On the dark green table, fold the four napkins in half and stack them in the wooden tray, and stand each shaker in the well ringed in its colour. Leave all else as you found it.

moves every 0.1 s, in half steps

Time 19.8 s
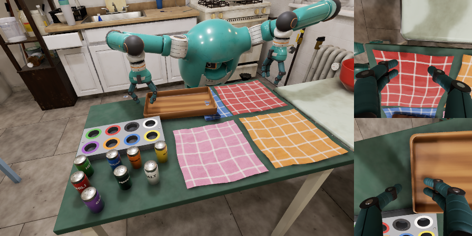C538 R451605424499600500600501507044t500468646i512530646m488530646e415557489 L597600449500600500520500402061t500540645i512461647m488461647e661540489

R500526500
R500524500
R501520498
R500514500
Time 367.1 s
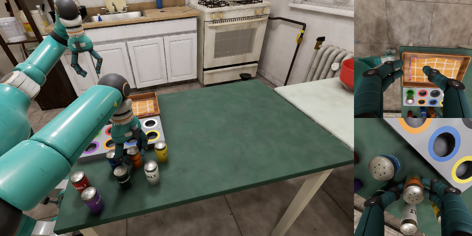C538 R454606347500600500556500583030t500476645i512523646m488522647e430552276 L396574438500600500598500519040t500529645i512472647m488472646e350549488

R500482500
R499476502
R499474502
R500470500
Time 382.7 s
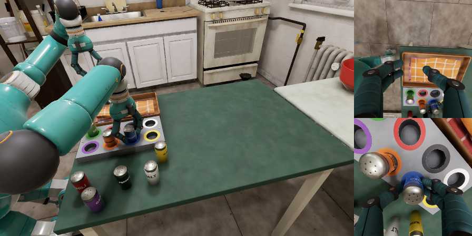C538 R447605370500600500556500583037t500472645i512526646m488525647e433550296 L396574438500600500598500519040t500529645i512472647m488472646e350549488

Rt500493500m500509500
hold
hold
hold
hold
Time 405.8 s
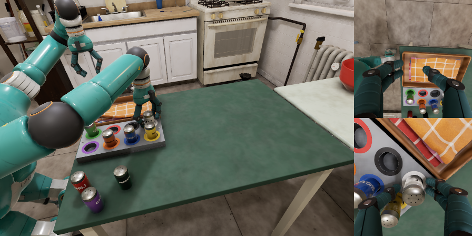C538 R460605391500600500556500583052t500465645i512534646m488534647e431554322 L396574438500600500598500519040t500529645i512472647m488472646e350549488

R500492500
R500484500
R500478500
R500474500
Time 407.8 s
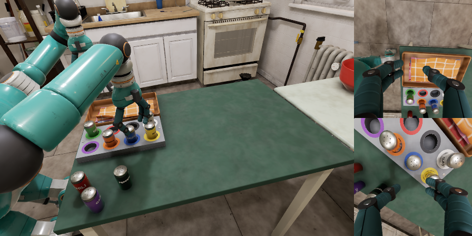C538 R455589362500600501556499583052t500465645i512534646m488534647e431544293 L396574438500600500598500519040t500529645i512472647m488472646e350549488

R490500446e492494449
R490500446
R490500446
R492502447
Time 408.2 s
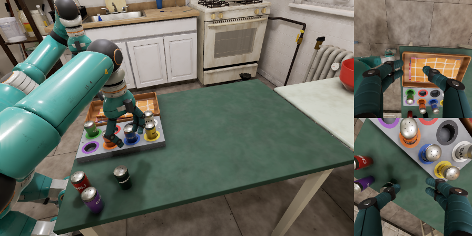C538 R453589350500600501556499583052t500465645i512534646m488534647e428544281 L396574438500600500598500519040t500529645i512472647m488472646e350549488

R492502449
R492502449
R491502451
R490504453
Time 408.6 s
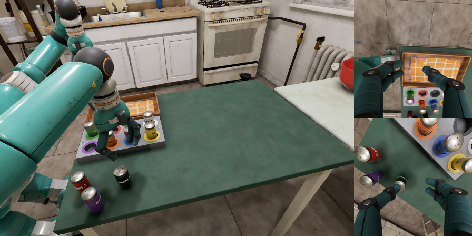C538 R451589339500600501556499583052t500465645i512534646m488534647e426545271 L396574438500600500598500519040t500529645i512472647m488472646e350549488

R492506455
R493510458
R495518465e485506468
R496524475e487504475
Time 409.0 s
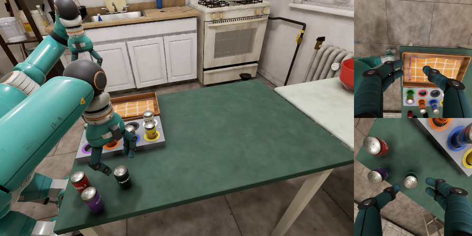C538 R449593330500600500556500583052t500465645i512534646m488534647e422547262 L396574438500600500598500519040t500529645i512472647m488472646e350549488

R497530484
R498534493
R501534498
R500532500
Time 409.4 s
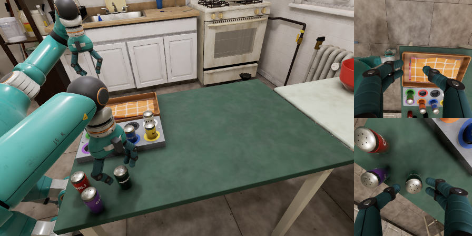C538 R449600329500600500556500583052t500465645i512534646m488534647e421550259 L396574438500600500598500519040t500529645i512472647m488472646e350549488

R500530500
R500526500
R500522500
R500518500
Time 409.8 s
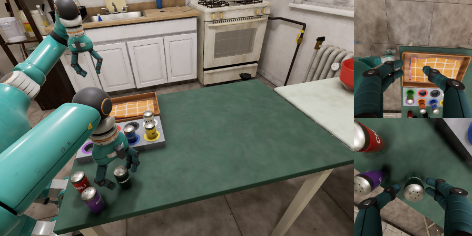C538 R449605328500600500556500583052t500465645i512534646m488534647e422552259 L396574438500600500598500519040t500529645i512472647m488472646e350549488

R500512500
hold
hold
Rt500504500i500496500m500495500
Rt500505500i500495500
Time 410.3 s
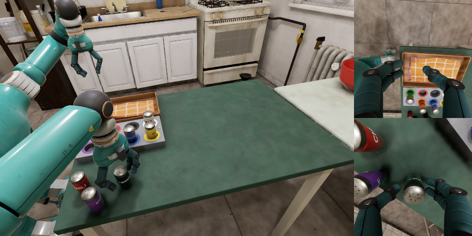C538 R449606328500600500556500583048t500467645i512532646m488532647e422552258 L396574438500600500598500519040t500529645i512472647m488472646e350549488

Rt500505500m500494500
Rt500505500i500495500m500494499
Rt500505500i500495500m500494499
Rt500505500i500495500m500495500
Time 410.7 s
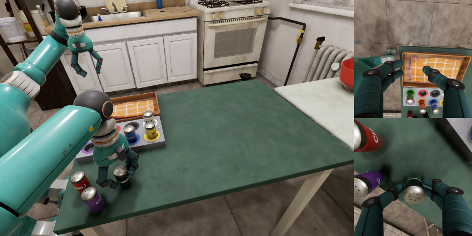C538 R449606328500600500556500583036t500473645i512527646m488525646e422552258 L396574438500600500598500519040t500529645i512472647m488472646e350549488

Rt500505500i500496500m500496500
Rt500505500i500495500m500496500
Rt500501500i500499500m500499500
Rt500505498i500496499m500496499
Rt500510497i500493498m500492498
Rt500514495i500490497m500490497
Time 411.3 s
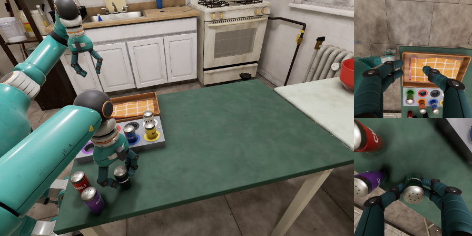C538 R449606328500600500556500583031t500475645i512525647m488523647e422552258 L396574438500600500598500519040t500529645i512472647m488472646e350549488

Rt500513496
Rt500513496i500489497m500489497
hold
hold
R500490500m500490497
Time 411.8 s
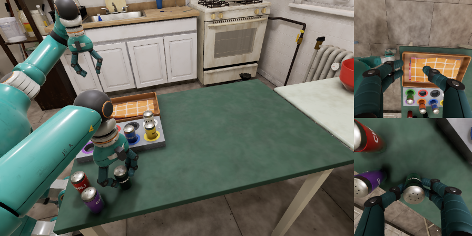C538 R449606328500600500556500583030t500477645i512524646m488523646e422552258 L396574438500600500598500519040t500529645i512472647m488472646e350549488

R500480500
R500472500
R500470500
R500466500
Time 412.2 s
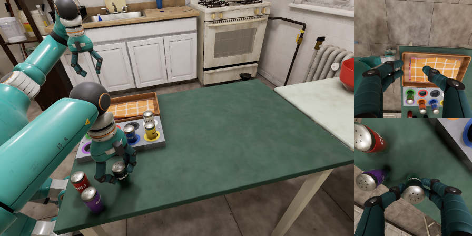C538 R449601328500600500556500583030t500477645i512524646m488523646e422551259 L396574438500600500598500519040t500529645i512472647m488472646e350549488

R499464502e496482505
R500460500e496480507
R500458500e497484508
R500452506e500482513
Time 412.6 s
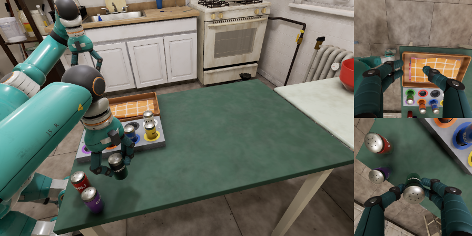C538 R449592328500600500556500583030t500477645i512524646m488523646e421547260 L396574438500600500598500519040t500529645i512472647m488472646e350549488

R500446513e502478520
R498458518e505484523
R498470527e508486528
R497482535e510486533
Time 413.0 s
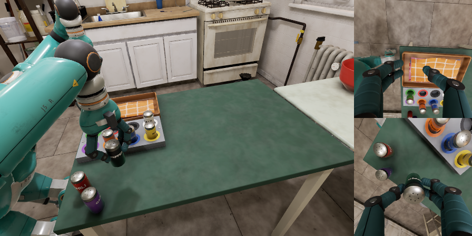C538 R449583333500600500556500583030t500477645i512524646m488523646e422543265 L396574438500600500598500519040t500529645i512472647m488472646e350549488

R494490542
R495494553
R494496561
R493496567
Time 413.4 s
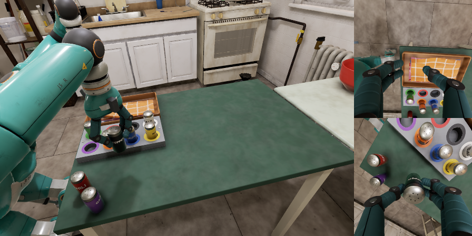C538 R448581342500600500556500583030t500477645i512524646m488523646e425541275 L396574438500600500598500519040t500529645i512472647m488472646e350549488

R491496571
R493498567e508486559
R493500565
R493500565
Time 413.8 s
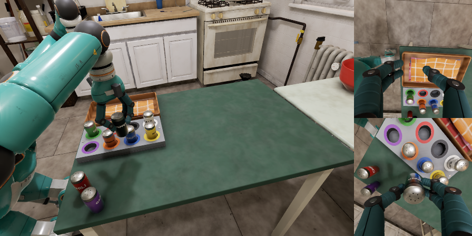C538 R446581357500600500556500583030t500477645i512524646m488523646e428539288 L396574438500600500598500519040t500529645i512472647m488472646e350549488

R493500567
R493502565
R494504563
R494504557
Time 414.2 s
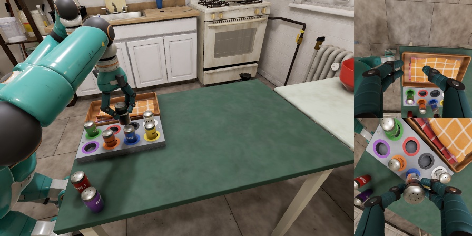C538 R444581372500600500556500583030t500477645i512524646m488523646e428539302 L396574438500600500598500519040t500529645i512472647m488472646e350549488

R494504551e494496549
R494504542e493496540
R497508535e496500537
R498520527
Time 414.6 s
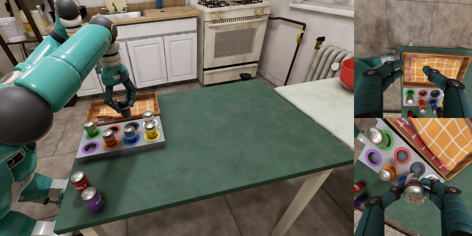C538 R443583383500600500556500583030t500477645i512524646m488523646e427539312 L396574438500600500598500519040t500529645i512472647m488472646e350549488

R497532522
R498540514
R499538508
R501534504
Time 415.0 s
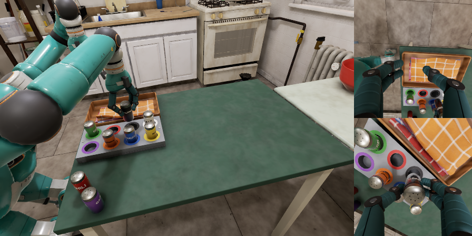C538 R443591387500600500556500583030t500477645i512524646m488523646e429543314 L396574438500600500598500519040t500529645i512472647m488472646e350549488

R499530502
R498526499
R501522498
R501512498
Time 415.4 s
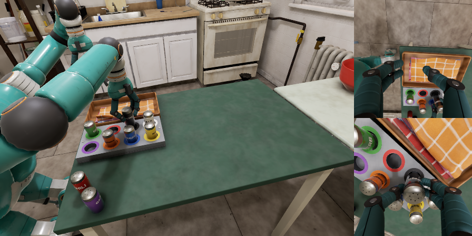C538 R443597387500600500556500583030t500477645i512524646m488523646e430546313 L396574438500600500598500519040t500529645i512472647m488472646e350549488

hold
hold
R499502502
R501506503
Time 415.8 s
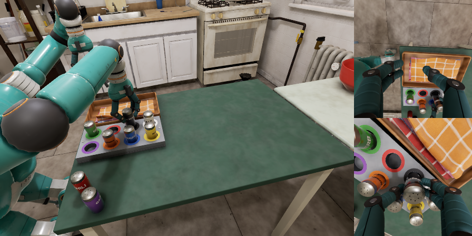C538 R443598387500600500556500583030t500477645i512524646m488523646e430546313 L396574438500600500598500519040t500529645i512472647m488472646e350549488

R500506500
R500506500
R500508500
R500510500
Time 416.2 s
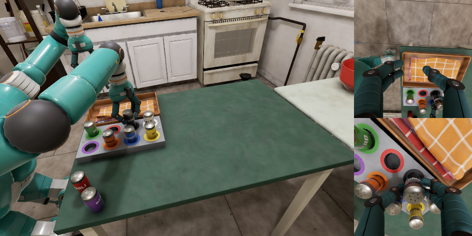C538 R443599387500600500556500583030t500477645i512524646m488523646e431547313 L396574438500600500598500519040t500529645i512472647m488472646e350549488

R500510500e500500500
R500512500e500500500
R500512500e502504501
R501512498e503504499
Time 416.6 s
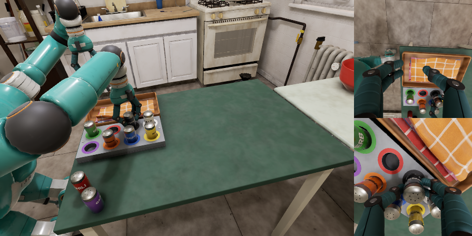C538 R443602387500600500556500583030t500477645i512524646m488523646e431548313 L396574438500600500598500519040t500529645i512472647m488472646e350549488

R500512500
R500510500
R500508500
R500506500
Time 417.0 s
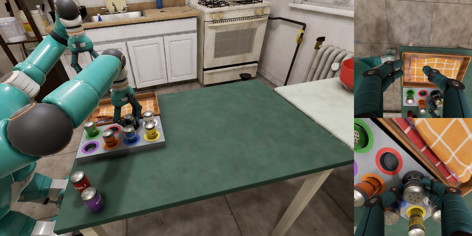C538 R443604387500600500556500583030t500477645i512524646m488523646e431549313 L396574438500600500598500519040t500529645i512472647m488472646e350549488

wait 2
Rt500509497i500492498m500492498
Rt500503499i500497499m500497499
Rt500499500i500501500m500501500
Rt500498500i500502500m500502500
Rt500497500i500503500m500503500
Rt500496500i500504500m500504500
Rt500491500i500509500m500509500
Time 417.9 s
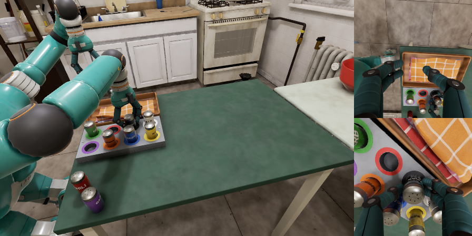C538 R443605387500600500556500583037t500472645i512527646m488526646e431549313 L396574438500600500598500519040t500529645i512472647m488472646e350549488

Ri500507500
Rt500495500m500506500
hold
hold
hold
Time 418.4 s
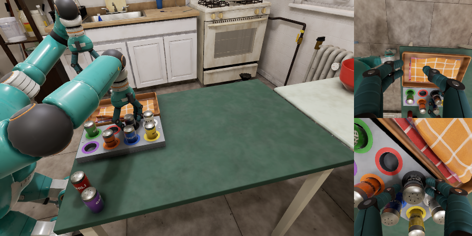C538 R443605387500600500556500583051t500465645i512534646m488534646e431549313 L396574438500600500598500519040t500529645i512472647m488472646e350549488

R500492500
R500482500
R500476500
R500474500
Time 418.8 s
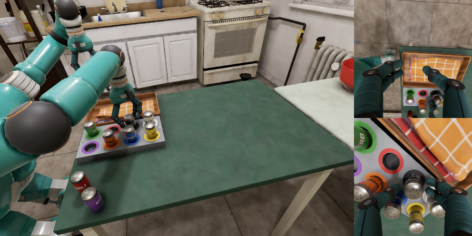C538 R443601387500600500556500583051t500465645i512534646m488534646e431548313 L396574438500600500598500519040t500529645i512472647m488472646e350549488

R500472500
R500470500
R499468497
R497466491
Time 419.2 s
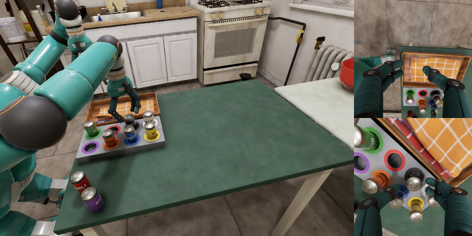C538 R442594387500600500556500583051t500465645i512534646m488534646e430545313 L396574438500600500598500519040t500529645i512472647m488472646e350549488

R494470479
R489480469e495480469
R487488462e498484461
R484492459
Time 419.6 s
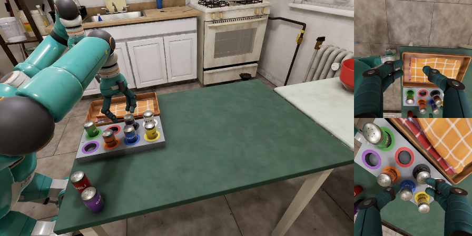C538 R440590381500600501556499583051t500465645i512534646m488534646e429541307 L396574438500600500598500519040t500529645i512472647m488472646e350549488

R483496455
R483498455
R484498453
R483498450
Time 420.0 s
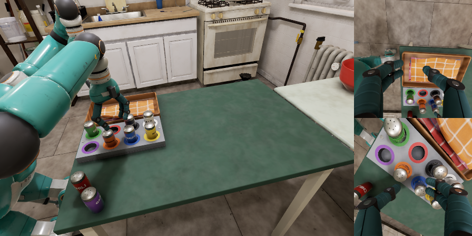C538 R436589369500600501556499583051t500465645i512534646m488534646e429541296 L396574438500600500598500519040t500529645i512472647m488472646e350549488

R481498449
R482498448
R482500448e489494450
R482500448
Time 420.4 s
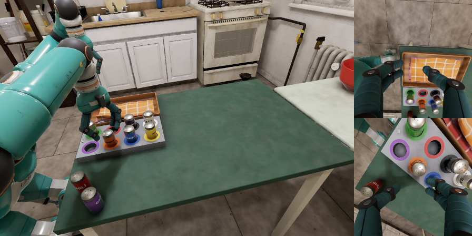C538 R432589358500600501556499583051t500465645i512534646m488534646e428541285 L396574438500600500598500519040t500529645i512472647m488472646e350549488

R482498448
R482500448
R482502448
R482502448
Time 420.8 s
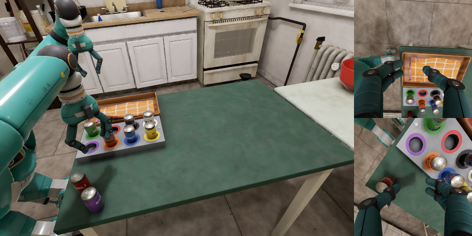C538 R429589347500600501556499583051t500465645i512534646m488534646e425541273 L396574438500600500598500519040t500529645i512472647m488472646e350549488

R481502449
R483502450
R484502453
R483504455e474500458
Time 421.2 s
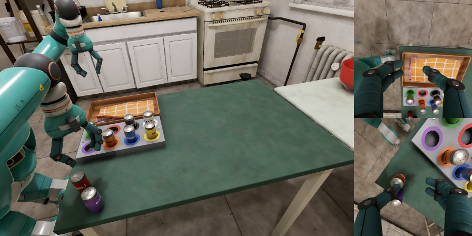C538 R424589335500600501556499583051t500465645i512534646m488534646e420543262 L396574438500600500598500519040t500529645i512472647m488472646e350549488

R483506456
R484508459
R489516465
R490524472
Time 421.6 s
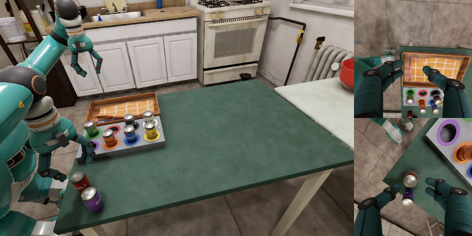C538 R421592327500600501556499583051t500465645i512534646m488534646e415544253 L396574438500600500598500519040t500529645i512472647m488472646e350549488

R495530484
R496534492
R499534497
R500532500
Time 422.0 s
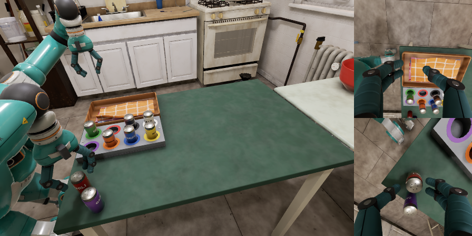C538 R420599325500600500556500583051t500465645i512534646m488534646e414547250 L396574438500600500598500519040t500529645i512472647m488472646e350549488

R500530500
R500526500
R500522500
R500520500
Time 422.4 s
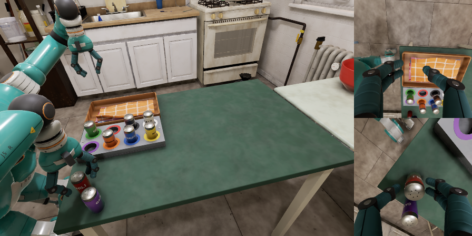C538 R420605325500600500556500583051t500465645i512534646m488534646e415549250 L396574438500600500598500519040t500529645i512472647m488472646e350549488

R500512500
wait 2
Rt500504500i500496500m500496500
Rt500505500i500495500m500495500
Rt500505500m500495500
